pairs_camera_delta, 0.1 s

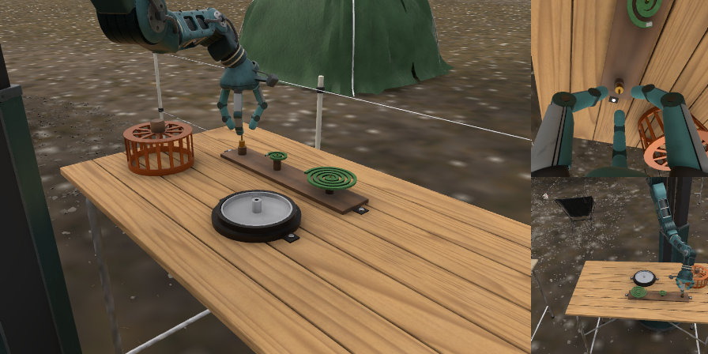R -59 -125 1071, 1 91 40, -90 18 -40, 41, tips 0 -28 152, 25 14 152, -25 14 152. Base. Camera 411, 0 -91 -41

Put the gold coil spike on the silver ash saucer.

position x=+0 y=+3 z=+1 rotation rx=+0.4 ry=+0.0 rz=+0.0 grip=-1 thumb thumb_x=+0 thumb_y=+0 thumb_z=+0 index index_x=+0 index_y=+0 index_z=+0 middle middle_x=+0 middle_y=+0 middle_z=+0 | base forward=+0 left=+0 turn_left=+0.0
